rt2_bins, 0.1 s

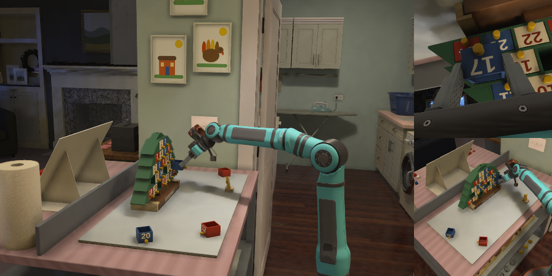R 782 -176 146, 70 9 -71, -12 99 0, 50. Base. Camera 71 1576 638, 31 -93 -19, -95 -32 2

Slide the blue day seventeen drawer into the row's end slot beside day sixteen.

0 132 129 128 128 128 128 153 128 128 128
